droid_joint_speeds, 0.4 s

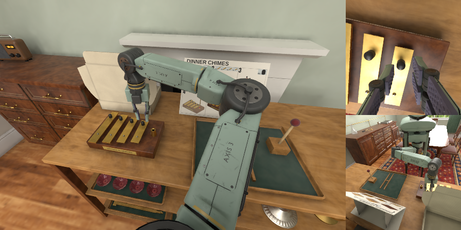R joints 44 108 -84 97 -72 93 61, 737 59 111, 1 0 -100, -12 -99 0, 28. Torso joints 593. Base. Camera 240 -11 532, 75 -10 -65, -13 -99 0

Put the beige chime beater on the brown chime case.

[0.50, 0.14, 0.20, 0.18, 0.10, 0.10, 0.04, 0.57, 0.000, 0.000, 0.000, 0.000]
